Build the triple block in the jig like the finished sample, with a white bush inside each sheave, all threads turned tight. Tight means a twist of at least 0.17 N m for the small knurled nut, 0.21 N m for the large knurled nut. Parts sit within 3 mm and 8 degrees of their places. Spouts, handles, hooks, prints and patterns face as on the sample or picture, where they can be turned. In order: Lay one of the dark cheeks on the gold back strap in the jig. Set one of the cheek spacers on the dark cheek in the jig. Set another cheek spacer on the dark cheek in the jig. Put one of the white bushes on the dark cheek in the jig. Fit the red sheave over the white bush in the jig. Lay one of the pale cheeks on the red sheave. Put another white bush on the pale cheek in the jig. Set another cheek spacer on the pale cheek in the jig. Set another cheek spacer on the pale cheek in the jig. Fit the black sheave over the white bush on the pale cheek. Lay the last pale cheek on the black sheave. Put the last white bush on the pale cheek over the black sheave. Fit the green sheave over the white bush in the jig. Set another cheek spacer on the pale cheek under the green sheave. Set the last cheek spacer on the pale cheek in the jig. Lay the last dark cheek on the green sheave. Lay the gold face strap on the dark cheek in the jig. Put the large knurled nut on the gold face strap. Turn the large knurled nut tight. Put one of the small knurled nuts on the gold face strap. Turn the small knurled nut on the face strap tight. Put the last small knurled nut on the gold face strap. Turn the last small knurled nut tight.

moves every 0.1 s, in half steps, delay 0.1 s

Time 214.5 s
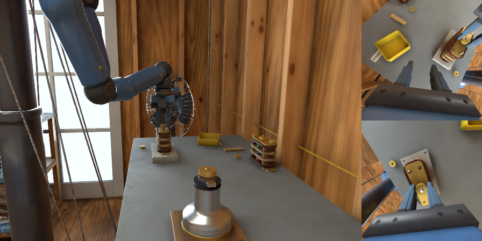C510 R481556524500600500599500487036e436511460 L494550568530582451415500448045e415516548

R500500500500512500500
R500498500500456500500
R500498500500412500500
R500500500500394500500
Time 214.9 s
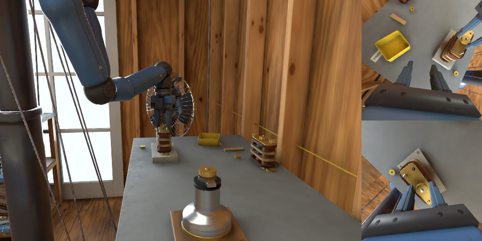C510 R481556524500600500597500476039e436511460 L494550568530582451415500448045e415516548

R500500500500392500500
R500500500500392500500
R500500500500392500500
R500500500500392500500
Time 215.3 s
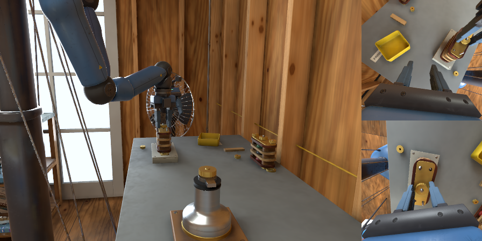C510 R481557524500600500578500563039e436511460 L494550568530582451415500448045e415516548

R499498499500390500500
R499498499500390500500
R500500500500392500500
R500500500500392500500
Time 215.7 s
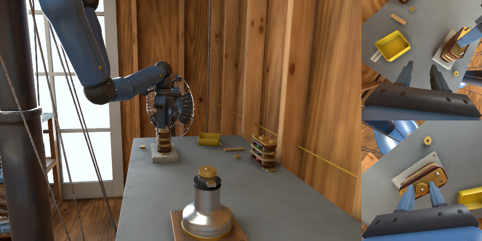C510 R481556524500600500515500599039e436511460 L494550568530582451415500448045e415516548

R500500500500392500500
R500500500500392500500
R500500500500392500500
R500500500500392500500
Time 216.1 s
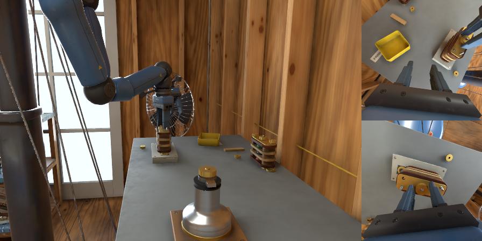C510 R481556524500600500437500578039e436511460 L494550568530582451415500448045e415516548

R500498500500390500500
R500498500500390500500
R499500499500392500500
R499500499500392500500
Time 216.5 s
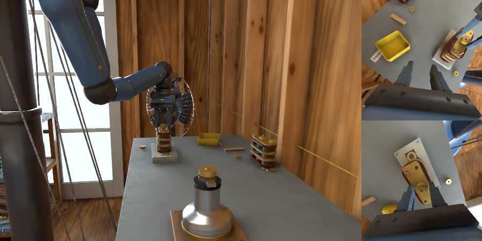C510 R481556524500600500400500505039e436511460 L494550568530582451415500448045e415516548

R500500500500392500500
R500498500500392500500
R500498500500392500500
R500500500501392499500
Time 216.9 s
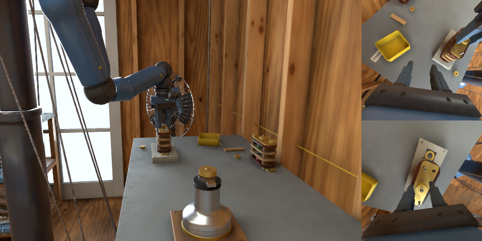C510 R481556524499600500429500430039e436511460 L494550568530582451415500448045e415516548

R500500500501390499500
R500500500499390499500
R500500500499392499486
R499500501500392500500
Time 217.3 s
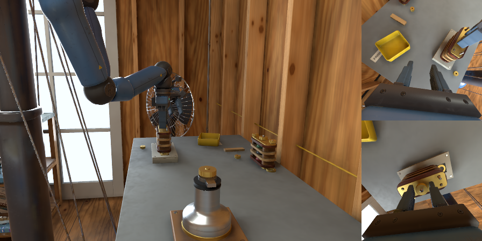C510 R481556524500600500515500401039e436511460 L494550568530582451415500448045e415516548

R500500500500400500500
R500498500500438500500
R499498499500478500500
hold
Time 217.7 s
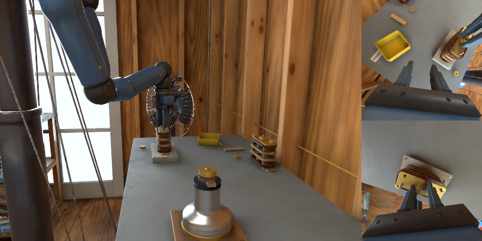C510 R481557524500600500566500425029e436511460 L494550568530582451415500448045e415516548

R499498499500500500494
hold
hold
R500498500500546500500
R500500500501594501500
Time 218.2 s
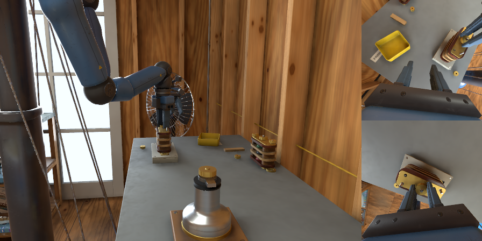C510 R481557524500600500564500423029e436511460 L494550568530582451415500448045e415516548

R500500500500608500500
R500500500500608500500
R500500500500608500500
R500500500500608500500
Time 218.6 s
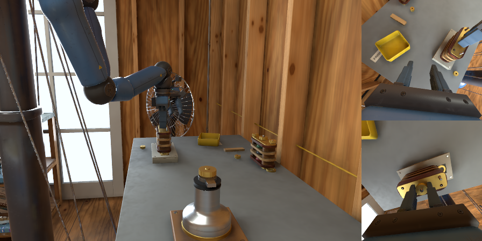C510 R481557524500600500477500403029e436511460 L494550568530582451415500448045e415516548

R500500500500608500500
R499500499500610500500
R499500499500610500500
R500500500500608500500
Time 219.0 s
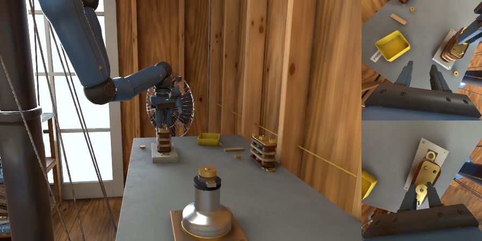C510 R481557524500600500412500452029e436511460 L494550568530582451415500448045e415516548

R500500500500608500500
R499500499500610500500
R499500499500610500500
R500500500500608500500
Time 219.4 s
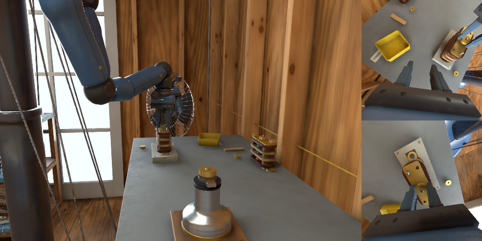C510 R481557524500600500403500523029e436511460 L494550568530582451415500448045e415516548

R500500500500608500500
R499500499500610500500
R499500499500608500500
R500500500500608500500
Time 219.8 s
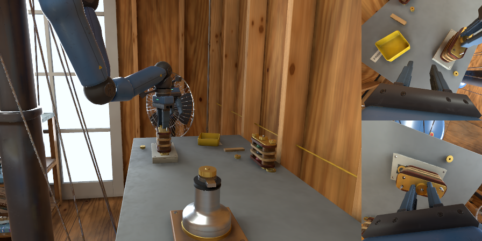C510 R481557524500600500461500592029e436511460 L494550568530582451415500448045e415516548

R500500500500608500500
R499500499500608500500
R499500499500610500500
R500500500500610500500
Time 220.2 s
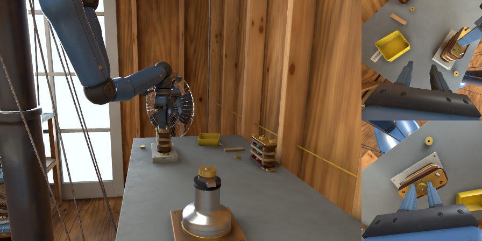C510 R481557524500600500532500595029e436511460 L494550568530582451415500448045e415516548

R500500500500608500500
R499500499500608500500
R500500500500608500500
R500500500500610500510
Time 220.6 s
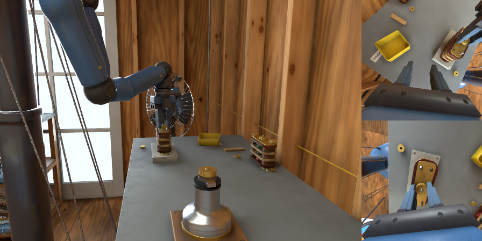C510 R481557524500600500592500540029e436511460 L494550568530582451415500448045e415516548

R500500500500610500500
R500500500500600500500
R500500500500562500500
R499498499500514500500
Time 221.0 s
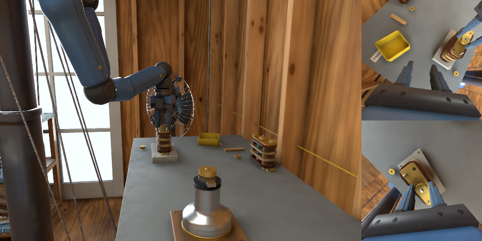C510 R481557524500600500594500466039e436511460 L494550568530582451415500448045e415516548

R499498499500456500500
R500500500500412500500
R500500500500394500500
R500500500500392500500
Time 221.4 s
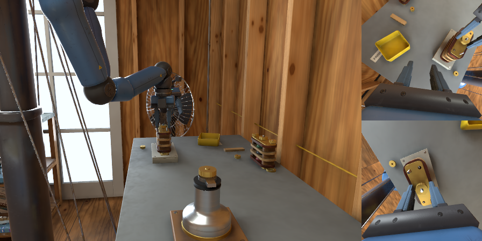C510 R481557524500600500599500517039e436511460 L494550568530582451415500448045e415516548

R500500500500392500500
R500500500500392500500
R500498500500392500500
R500498500500392500500
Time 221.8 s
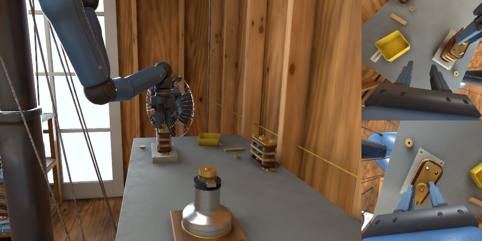C510 R481557524500600500554500584039e436511460 L494550568530582451415500448045e415516548

R500500500500390500500
R500500500500390500500
R500500500500392500500
R499498499500392500500
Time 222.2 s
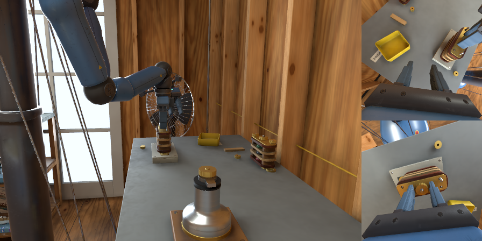C510 R481557524500600500484500599039e436511460 L494550568530582451415500448045e415516548

R499498499500392500500
R500500500500392500500
R500500500500392500500
R500500500500392500500
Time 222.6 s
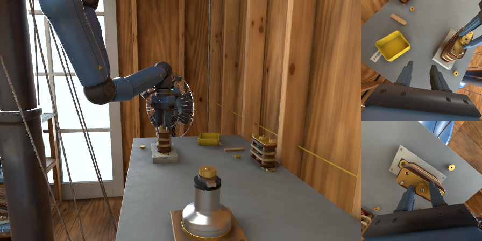C510 R481557524500600500416500554039e436511460 L494550568530582451415500448045e415516548

R500500500500390500500
R500500500500390500500
R500498500500392500500
R500498500500392500500
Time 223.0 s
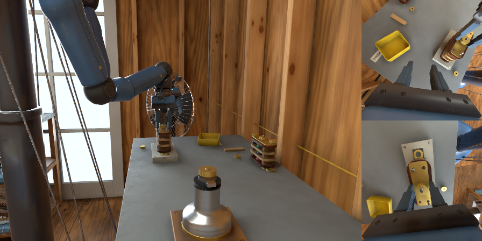C510 R481557524500600500407500464039e436511460 L494550568530582451415500448045e415516548

R500500500500392500500
R500500500501392499500
R500500500501392499500
R499500499500390500500
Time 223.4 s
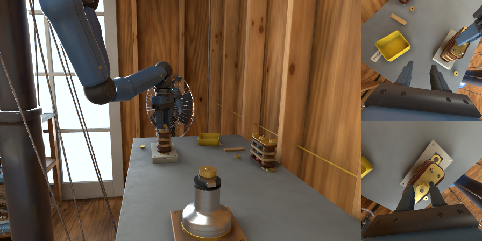C510 R481557524500600500464500407039e436511460 L494550568530582451415500448045e415516548

R499500499500390500500
R500498500500392500477
R500500500500392500500
R499500501500400500500
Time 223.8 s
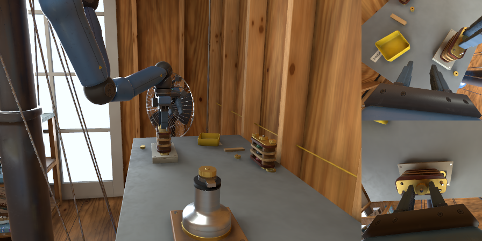C510 R481557524500600500545500411039e436511460 L494550568530582451415500448045e415516548

R499500501500438500500
R500498500501478499500
hold
hold
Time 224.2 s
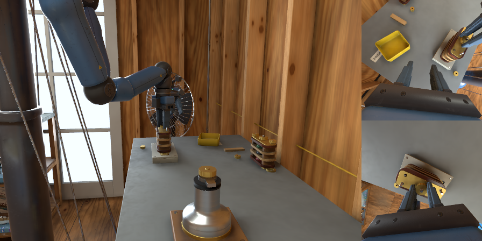C510 R481557524500600500568500427029e436511460 L494550568530582451415500448045e415516548

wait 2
R500500500500548500500
R500500500500594500500
R500500500500608500500
R500500500500608500500
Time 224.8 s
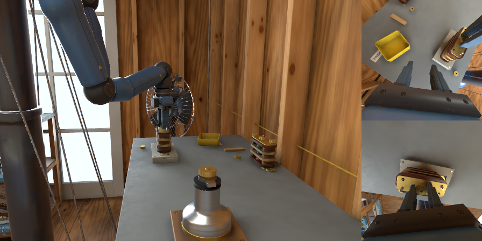C510 R481557524500600500529500404029e436511460 L494550568530582451415500448045e415516548

R500500500500608500500
R500500500500608500500
R500500500500608500500
R500500500500610500500
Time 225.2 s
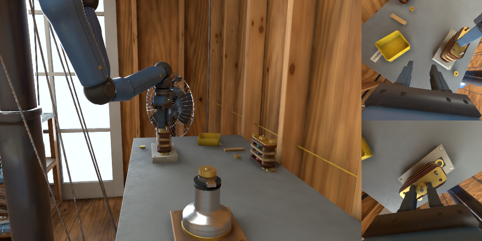C510 R481557525500600500458500409029e436511460 L494550568530582451415500448045e415516548

R500500500500610500500
R499500499500608500500
R499500499500608500500
R499500499500610500500
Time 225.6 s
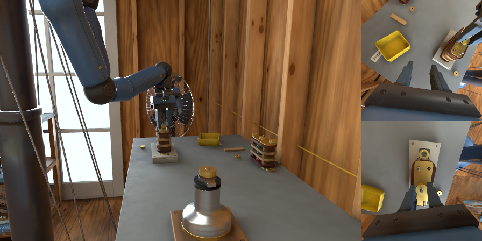C510 R481557525500600500402500481029e436511460 L494550568530582451415500448045e415516548

R499500499500610500500
R499500499500610500500
R499500499500608500500
R499500499500608500500
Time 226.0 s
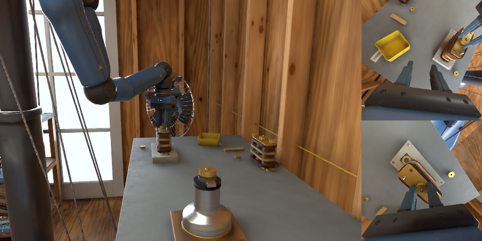C510 R481557525500600500420500560029e436511460 L494550568530582451415500448045e415516548

R499500499500610500500
R499500499500610500500
R499500499500608500500
R499500499500608500500
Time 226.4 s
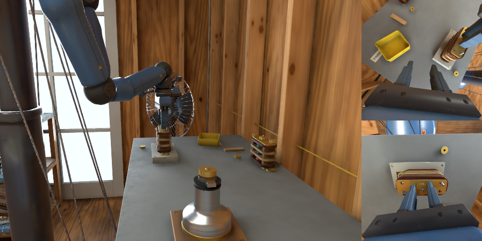C510 R481557524500600500491500600029e436511460 L494550568530582451415500448045e415516548

R500500500500608500500
R500500500500610500500
R499500499500610500500
R499500499500610500500
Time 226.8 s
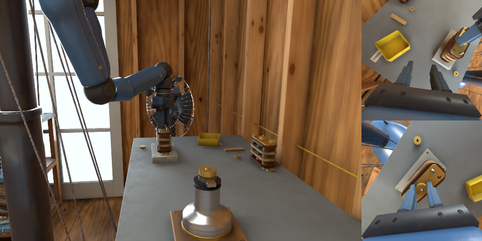C510 R481557524500600500560500580029e436511460 L494550568530582451415500448045e415516548

R500500500500608500500
R500500500500608500500
R500500500500610500500
R500500500500602500510
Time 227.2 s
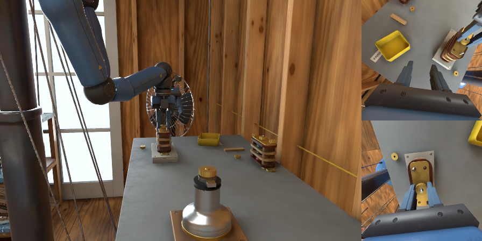C510 R481557524500600500600500500029e436511460 L494550568530582451415500448045e415516548

R500500500500564500500
R500500500500522500500
hold
hold
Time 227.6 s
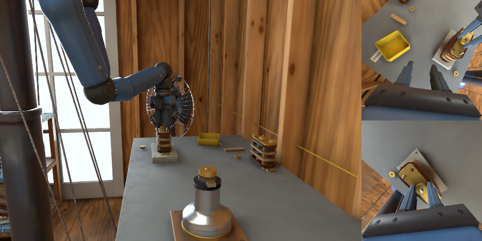C510 R481557524500600500592500462029e436511460 L494550568530582451415500448045e415516548

hold
R500498500500494500500
R500498500500458500500
R500498500500420500500
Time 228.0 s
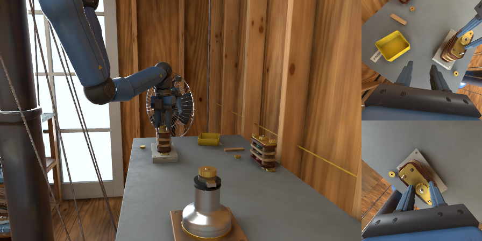C510 R481557524500600500593500464039e436511460 L494550568530582451415500448045e415516548

R499500499500406500500
R499500499500402500500
R500500500500402500500
R500500500500402500500
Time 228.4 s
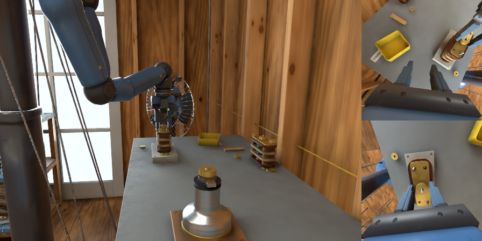C510 R481557524500600500596500530039e436511460 L494550568530582451415500448045e415516548

R500500500500402500500
R500500500500402500500
R500498500500402500500
R500498500500402500500
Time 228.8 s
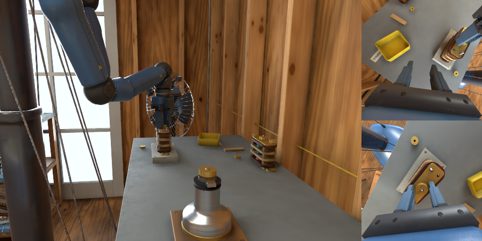C510 R481557524500600500549500587039e436511460 L494550568530582451415500448045e415516548

R500500500500402500500
R500500500500402500500
R499500499500402500500
R499500499500402500500
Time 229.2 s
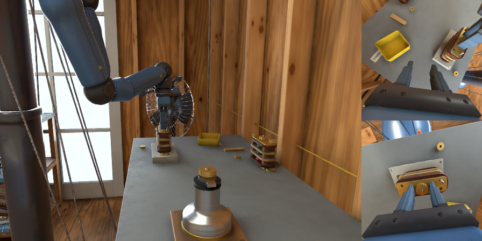C510 R481557524500600500476500597039e436511460 L494550568530582451415500448045e415516548

R500500500500402500500
R500498500500402500477
R500498500500402500500
R500500500500410500500
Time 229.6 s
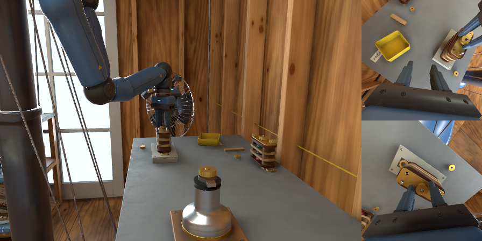C510 R481557524500600500411500546039e436511459 L494550568530582451415500448045e415516548

R500500500500444500500
R500500500500480500500
hold
hold
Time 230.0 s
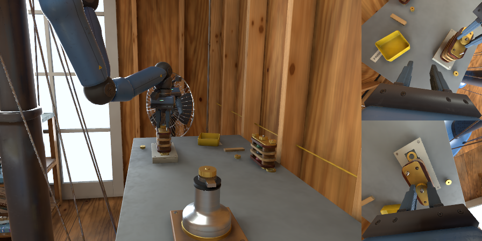C510 R481557524500600500401500514029e436511460 L494550568530582451415500448045e415516548

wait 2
R500500500500544500500
R500500500500588500500
R500500500500602500500
R500500500500602500500
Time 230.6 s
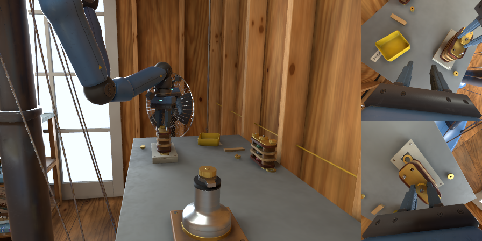C510 R481557524500600500411500545029e436511460 L494550568530582451415500448045e415516548

R500500500500604500500
R499498499500604500500
R499498499500604500500
R500498500500604500500
